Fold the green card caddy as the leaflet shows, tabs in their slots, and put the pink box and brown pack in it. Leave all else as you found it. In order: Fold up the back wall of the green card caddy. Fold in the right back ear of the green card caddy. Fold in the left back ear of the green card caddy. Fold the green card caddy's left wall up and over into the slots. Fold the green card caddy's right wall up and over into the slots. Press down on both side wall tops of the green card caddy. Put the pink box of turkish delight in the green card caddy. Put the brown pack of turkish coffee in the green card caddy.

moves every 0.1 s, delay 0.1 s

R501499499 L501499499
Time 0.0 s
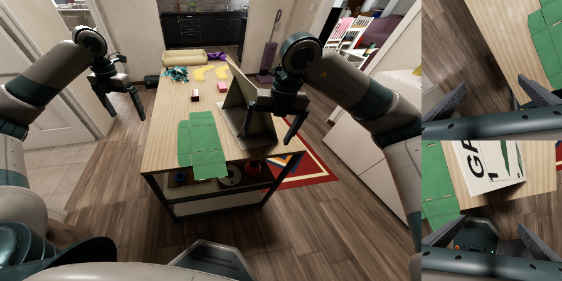C546 R543589335500600500598500481128e615558310 L407591371500600500598500481128e356558313

R501499496 L509499497500505500500e503496504
R501499490e504494497 L521499495501513500500e505490507
R500498483e509489495 L537498491501520501500e509483511
R501498476e513480492 L552497488501524501500e515476517
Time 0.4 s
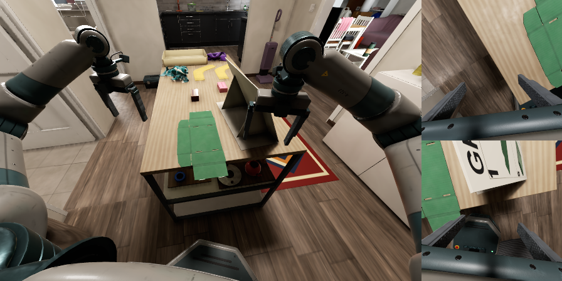C546 R543589333500600500598500481128e616556309 L412591370500600500596500471128e357556314

R501498472e510486493 L562497486501526500500e520471521
R501498471e515473489 L566498485501526500500e525470524
R500498470e514470488 L567498485501526500500e529475527
R500497470e515466487 L567498485501525500500e535476529
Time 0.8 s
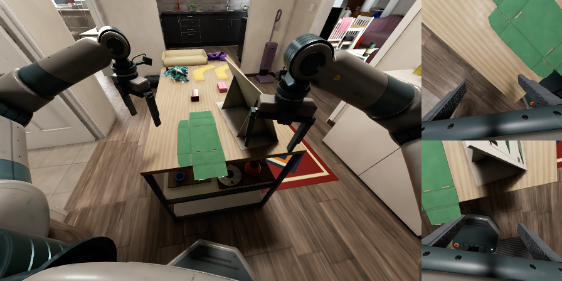C546 R543588325501600500598499481128e620548306 L432590366499600502584502445128e363547321

R500497472e512472488 L561498486501526500500e535482528
R500498476e509478490 L552498488500526500500e531487524
R500498483e507486493 L537499491500521500500
L521499494
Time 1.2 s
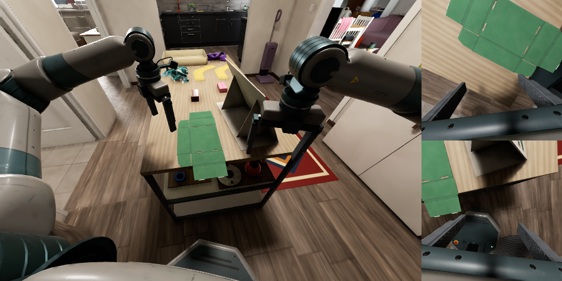C546 R542588317500600500598500481128e623540303 L449590362499600502565503424128e373542330

hold
hold
hold
hold
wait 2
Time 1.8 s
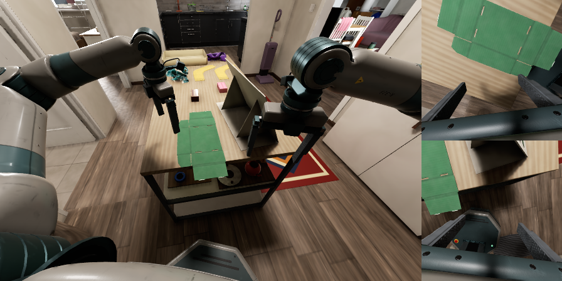C546 R542588316500600500598500481128e623539302 L452590361499600502562502421128e375542330

R500499498 L500498498
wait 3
L501499499
B504501502
B514504505
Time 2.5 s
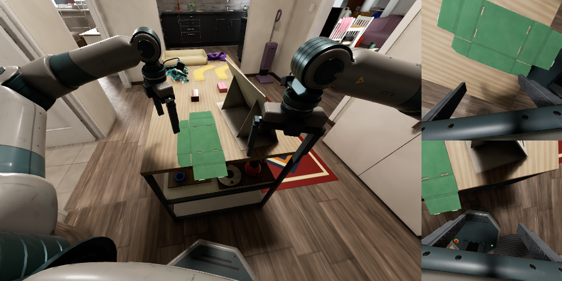C546 R542588316500600500598500481128e623539303 L452590361499600503562503421128e375542331

B523507509
R500501502 B524508509
B516505506
B505505502
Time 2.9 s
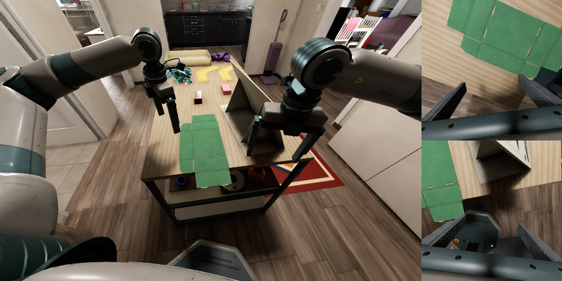C546 R542588316500600499598500481128e624539300 L452591361499600502562502421128e375541329

B499510499
B499520496
R498499501 B500530495
B501540494
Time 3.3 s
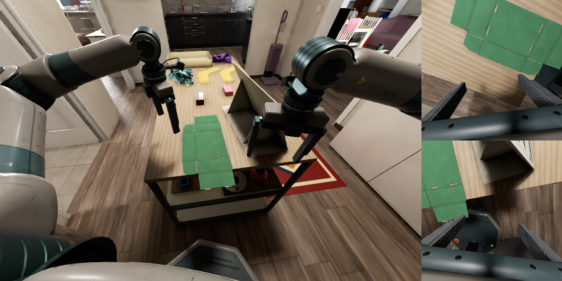C546 R542588316500600500598500481128e623539303 L451590362499600503562503421128e374541331

B501549492
B501556491
B501562490
B501566490
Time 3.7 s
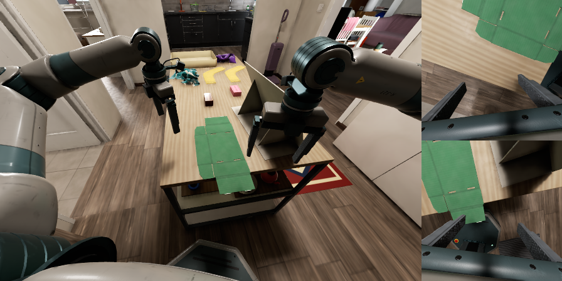C546 R542588316500600500598500481128e626539302 L452590361499600502562503421128e377541329

B501569489
B501571489
B502572488
B502570489
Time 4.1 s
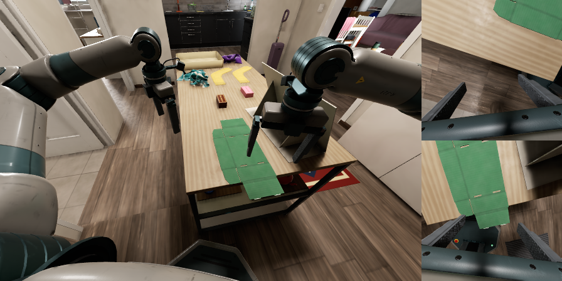C546 R542588316500600500598500481128e623539302 L452590361499600503562502421128e375541331

B501567489
B501563490
B501558491
B501551492
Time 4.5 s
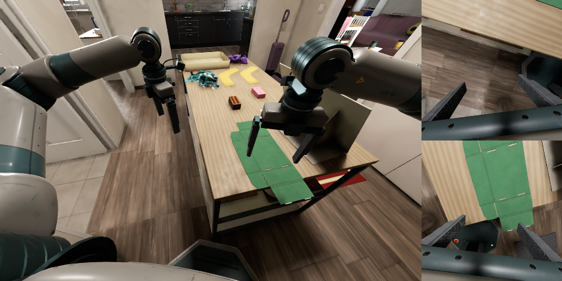C546 R542588316500600500598500481128e624539302 L452590361499600502562502421128e375541330

B500544493
B500535495
B500525496
B501515497
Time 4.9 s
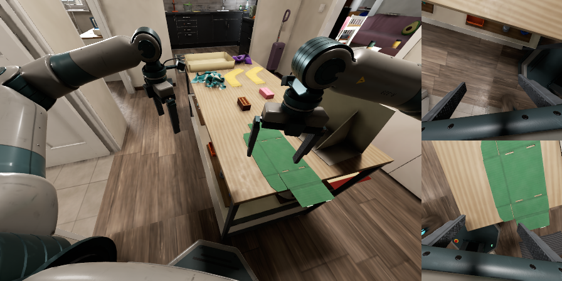C546 R543588316501600500598499481128e625539302 L452590361500600502562502421128e376541330

B500507496
B500510486
B500522469
B502535452
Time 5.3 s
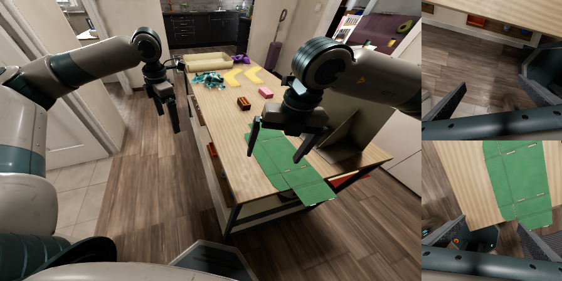C546 R542588316500600500598500481128e622539303 L451590361499600503562503421128e373541331

B502541444
B502540446
B501531457
B500517475
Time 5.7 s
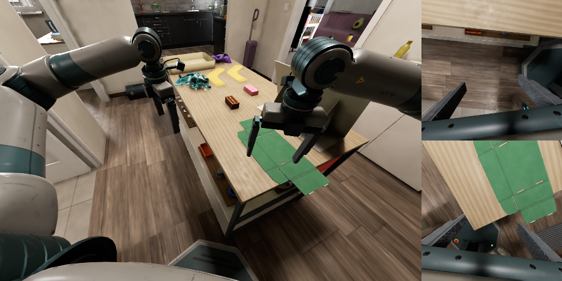C546 R543588316501600500598499481128e624539302 L452591361500600502562502421128e376542330

hold
B500500498
B500501498
B500503496
